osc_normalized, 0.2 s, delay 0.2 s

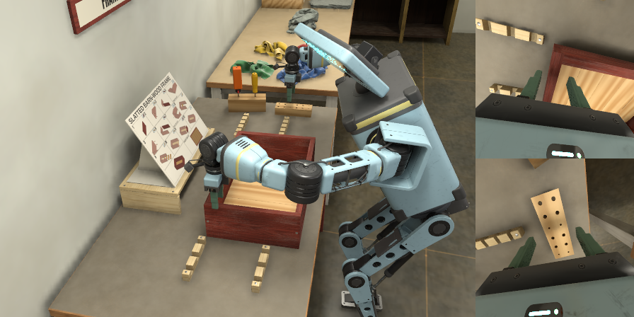R 372 -624 103, 0 -3 -100, -19 -98 3, 80. L 609 291 160, 1 -1 -100, -14 -99 1, 50. Base. Camera 390 1494 1117, 10 -83 -55, -99 -10 -3

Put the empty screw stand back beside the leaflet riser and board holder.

[-0.009, -0.001, -0.004, 0.003, -0.002, 0.015, -0.45, 0.000, 0.000, 0.000, 0.000, 0.000, 0.000, 0.09, 0.000, 0.000, 0.000]
